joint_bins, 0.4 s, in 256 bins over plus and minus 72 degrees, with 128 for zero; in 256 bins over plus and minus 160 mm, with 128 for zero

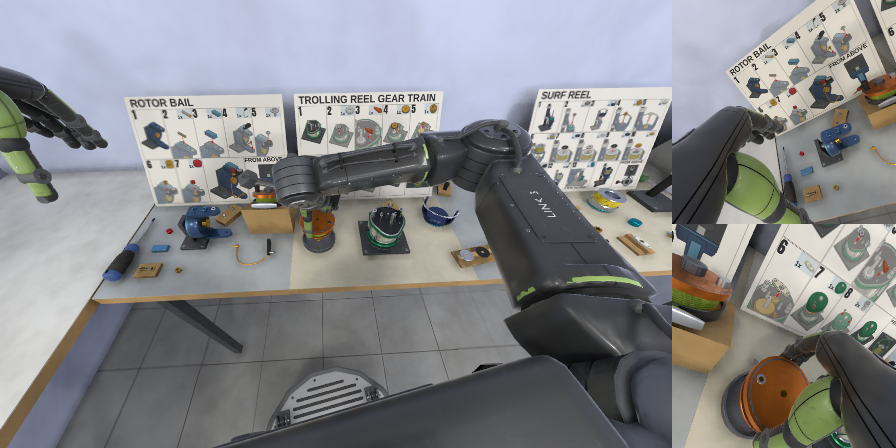R joints 93 20 -95 109 59 -101 113, 472 -51 83, -1 0 -100, 89 -45 -1, 81, tips 16 -2 125, 24 94 126, 7 95 125, -10 43 56, -22 41 51. L joints 106 59 -59 115 86 -106 52, 416 262 328, 0 0 -100, -100 0 0, 96, tips 15 12 123, 21 -106 124, 4 -106 125, -13 -107 122, -28 -104 102. Torso joints 330. Base. Camera 98 -16 496, 64 -15 -75, -22 -98 0

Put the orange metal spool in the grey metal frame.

125 127 126 125 127 129 128 176 128 128 128 128 128 128 128 128 128 128 128 128 128 128 128 128 128 128 128 128 128 128 255 128 128 128 128 128 128 128 128 128 128 128 128 128 128 128 128 128 128 128
